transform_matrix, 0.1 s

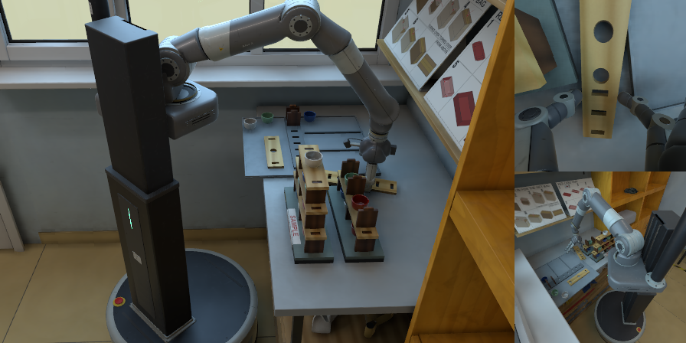R 498 -446 31, 5 7 -100, 85 53 8, 55, tips 0 -40 176, 30 125 157, 0 38 178, -30 125 157. Base. Camera -738 -1117 1015, 59 57 -58, 70 -71 1
matrix: -0.530 0.847 0.049 0.498 0.848 0.526 0.068 -0.446 0.032 0.077 -0.996 0.031; gripper: 0.055; thumb: 0.000 -0.040 0.176; index: 0.030 0.125 0.157; middle: 0.000 0.038 0.178; ring: -0.030 0.125 0.157
base: 0.000 0.000 0.000

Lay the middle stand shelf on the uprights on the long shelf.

matrix: -0.529 0.847 0.049 0.498 0.848 0.526 0.068 -0.446 0.032 0.077 -0.996 0.031; gripper: 0.044; thumb: 0.000 -0.036 0.175; index: 0.030 0.124 0.157; middle: 0.000 0.030 0.177; ring: -0.030 0.125 0.156
